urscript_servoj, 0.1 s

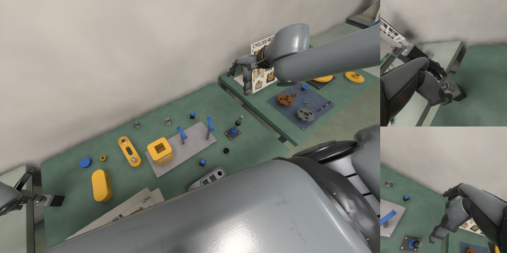R joints 10 142 -33 141 64 -14 71, 462 -359 342, 0 0 -100, 100 0 0, 96, tips 17 -13 122, 29 106 123, 6 107 125, -13 40 67. L joints 41 108 -83 112 -136 52 -63, 357 533 123, 0 -1 -100, -35 -94 1, 49, tips 17 -15 123, 27 -81 125, 6 -81 124, -13 -40 66. Torso joints 755. Base. Camera 114 -24 715, 49 -18 -85, -34 -94 0
servoj([0.1669, 2.4829, -0.5772, 2.4526, 1.1222, -0.2419, 1.2403]) # right
rq_move(0) # right
set_thumb([0.017, -0.013, 0.122]) # right
set_index([0.029, 0.106, 0.123]) # right
set_middle([0.006, 0.107, 0.125]) # right
set_ring([-0.013, 0.040, 0.067]) # right
servoj([0.7074, 1.8768, -1.4457, 1.9584, -2.3712, 0.9065, -1.1028]) # left
rq_move(124) # left
set_thumb([0.017, -0.015, 0.123]) # left
set_index([0.027, -0.081, 0.125]) # left
set_middle([0.006, -0.081, 0.124]) # left
set_ring([-0.013, -0.040, 0.066]) # left
set_torso([0.755])
set_base([0.000, 0.000, 0.0000])

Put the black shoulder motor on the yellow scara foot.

servoj([0.1686, 2.4886, -0.5794, 2.4537, 1.1266, -0.2370, 1.2380]) # right
servoj([0.7508, 1.7744, -1.5523, 1.8905, -2.4543, 0.8949, -1.0149]) # left
rq_move(178) # left
set_thumb([0.018, -0.033, 0.120]) # left
set_index([0.026, -0.071, 0.124]) # left
set_middle([0.006, -0.071, 0.122]) # left
set_ring([-0.013, -0.040, 0.064]) # left
set_base([0.000, 0.000, -0.0002])
